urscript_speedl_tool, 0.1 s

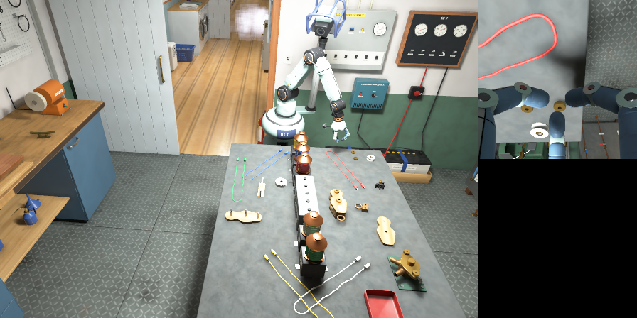R 684 1104 1838, 20 98 -7, 64 -8 76, 21, tips 0 -18 133, 16 9 133, -16 9 133. Base. Camera 1196, 1 57 82, 100 -1 0

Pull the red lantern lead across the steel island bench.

speedl(in_tool([0.052, -0.047, 0.002, -0.01, 0.25, -1.01]), a=5)
rq_move(218)
set_thumb([0.000, 0.000, 0.000])
set_index([0.000, 0.000, 0.000])
set_middle([0.000, 0.000, 0.000])
set_base([0.000, 0.000, 0.00])
